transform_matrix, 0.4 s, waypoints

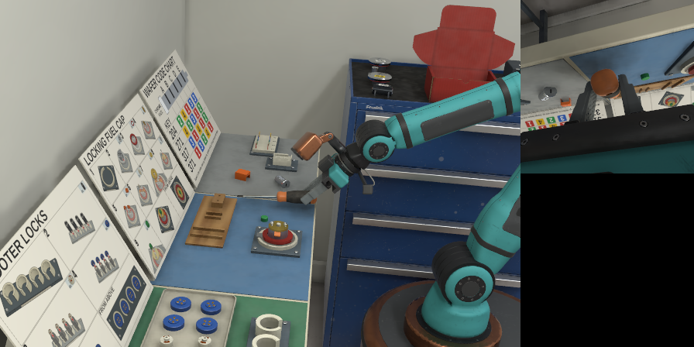R 486 -79 844, 66 -17 -73, 25 97 0, 33. Camera 905 1481 1627, -17 -90 -41, -99 16 5
matrix: -0.706 0.251 0.663 0.486 0.183 0.968 -0.173 -0.079 -0.685 -0.001 -0.729 0.844; gripper: 0.033

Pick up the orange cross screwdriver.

matrix: -0.875 -0.031 0.482 0.484 -0.031 0.999 0.009 -0.098 -0.482 -0.007 -0.876 0.927; gripper: 0.000
